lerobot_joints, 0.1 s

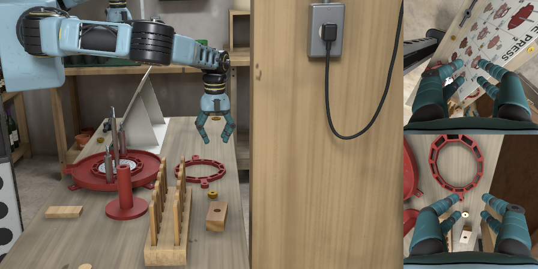R joints 87 45 -105 89 89 -74 60, 510 -231 137, -1 0 -100, 96 -27 -1, 38, tips 19 -27 131, 19 27 131, -19 27 131, -19 -27 131. L joints 107 73 -86 127 106 -103 -108, 362 260 351, 0 0 -100, 96 27 0, 24, tips 19 20 131, 19 -20 131, -19 -20 131, -19 20 131. Torso joints 756. Base. Camera -3 -1418 596, 35 88 -33, 93 -38 -3
{"right_j1.pos": 87.2, "right_j2.pos": 45.4, "right_j3.pos": -104.8, "right_j4.pos": 88.9, "right_j5.pos": 88.5, "right_j6.pos": -73.8, "right_j7.pos": 59.8, "right_grip.pos": 34, "right_thumb_x.pos": 18.5, "right_thumb_y.pos": -27.2, "right_thumb_z.pos": 131.3, "right_index_x.pos": 18.6, "right_index_y.pos": 27.1, "right_index_z.pos": 131.2, "right_middle_x.pos": -18.6, "right_middle_y.pos": 26.9, "right_middle_z.pos": 131.4, "right_ring_x.pos": -18.6, "right_ring_y.pos": -26.9, "right_ring_z.pos": 131.3, "left_j1.pos": 107.0, "left_j2.pos": 72.9, "left_j3.pos": -86.4, "left_j4.pos": 127.2, "left_j5.pos": 106.1, "left_j6.pos": -102.5, "left_j7.pos": -108.3, "left_grip.pos": 21, "left_thumb_x.pos": 18.9, "left_thumb_y.pos": 19.8, "left_thumb_z.pos": 130.7, "left_index_x.pos": 18.6, "left_index_y.pos": -20.3, "left_index_z.pos": 131.2, "left_middle_x.pos": -18.6, "left_middle_y.pos": -19.9, "left_middle_z.pos": 131.0, "left_ring_x.pos": -18.6, "left_ring_y.pos": 19.8, "left_ring_z.pos": 131.2, "t1.pos": 756.4, "forward.pos": 0.0, "left.pos": 0.0, "turn_left.pos": 0.0}

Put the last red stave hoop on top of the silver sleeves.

{"right_j1.pos": 81.5, "right_j2.pos": 34.2, "right_j3.pos": -104.4, "right_j4.pos": 75.8, "right_j5.pos": 87.8, "right_j6.pos": -69.5, "right_j7.pos": 57.7, "right_grip.pos": 35, "right_thumb_x.pos": 18.5, "right_thumb_y.pos": -27.3, "right_thumb_z.pos": 131.3, "right_index_x.pos": 18.6, "right_index_y.pos": 27.6, "right_index_z.pos": 131.2, "right_middle_x.pos": -18.6, "right_middle_y.pos": 27.6, "right_middle_z.pos": 131.3, "right_ring_x.pos": -18.6, "right_ring_y.pos": -26.6, "right_ring_z.pos": 131.2, "left_j1.pos": 107.0, "left_j2.pos": 72.9, "left_j3.pos": -86.4, "left_j4.pos": 127.2, "left_j5.pos": 106.2, "left_j6.pos": -102.5, "left_j7.pos": -108.4, "left_grip.pos": 22, "left_thumb_x.pos": 18.9, "left_thumb_y.pos": 19.8, "left_thumb_z.pos": 130.6, "left_index_x.pos": 18.6, "left_index_y.pos": -20.3, "left_index_z.pos": 131.7, "left_middle_x.pos": -18.6, "left_middle_y.pos": -19.8, "left_middle_z.pos": 131.0, "left_ring_x.pos": -18.6, "left_ring_y.pos": 19.9, "left_ring_z.pos": 131.2, "t1.pos": 756.4, "forward.pos": 0.1, "left.pos": -0.2, "turn_left.pos": 0.0}
